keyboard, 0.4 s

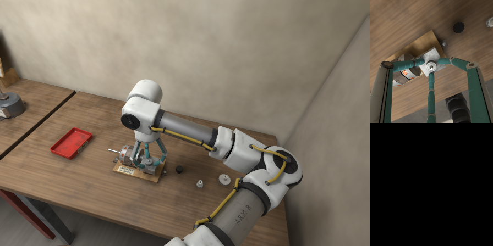R -76 626 446, 0 100 0, 27 0 -96, 37, tips 0 -25 199, 21 12 199, -21 12 199. Base. Camera 703, 6 68 73, 100 -9 0

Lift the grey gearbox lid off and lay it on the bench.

> x14 thumb 0 8 0 index -5 -3 0 middle 6 -3 0
